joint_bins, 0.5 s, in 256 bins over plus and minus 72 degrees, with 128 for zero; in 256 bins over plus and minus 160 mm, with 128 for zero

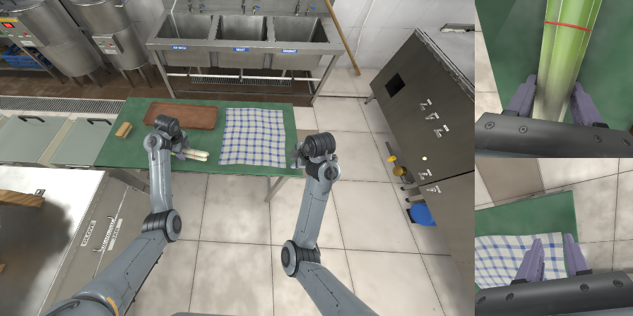R joints 18 -10 9 107 -26 -114 -73, 527 -226 82, 21 1 -98, -98 2 -21, 32. L joints 31 -3 16 76 -33 -109 -80, 584 283 12, 0 0 -100, 99 -16 0, 52. Torso joints 378. Base. Camera 223 3 691, 45 2 -89, 5 -100 0

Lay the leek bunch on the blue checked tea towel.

128 128 128 128 128 128 128 88 131 127 127 128 129 125 129 124 128 128 128 128
